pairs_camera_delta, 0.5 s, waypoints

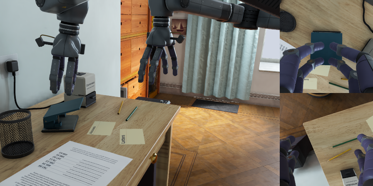R 72 -68 982, -2 96 29, -58 23 -78, 151, tips 22 -87 176, 22 87 176, -22 87 176, -22 -87 176. L -248 -12 838, -18 95 27, -10 -29 95, 12, tips 22 16 173, 22 -15 172, -22 -15 172, -22 15 172. Camera 363, 2 -96 -29

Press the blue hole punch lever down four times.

R: position x=+0 y=+0 z=+0 | L: position x=-1 y=+15 z=+4 rotation rx=+0.1 ry=+0.0 rz=+0.1 grip=+12 thumb thumb_x=+0 thumb_y=+6 thumb_z=+3 index index_x=+0 index_y=-6 index_z=+4 middle middle_x=+0 middle_y=-6 middle_z=+4 ring ring_x=+0 ring_y=+6 ring_z=+4
